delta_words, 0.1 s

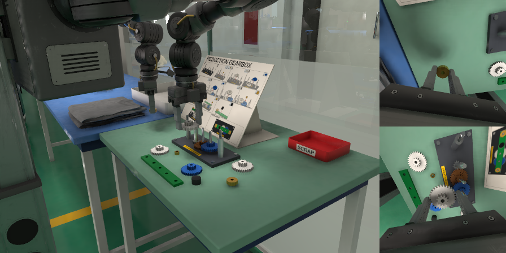R -16 306 893, 0 100 0, 85 0 53, 62. L -161 326 1145, 0 100 0, 14 0 -99, 28. Base. Camera 1220, -2 33 94, 100 5 0

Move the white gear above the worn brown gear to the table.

R left 26 down 28 near 26 tipaway 0 close 10 L right 0 close 28 B500500500
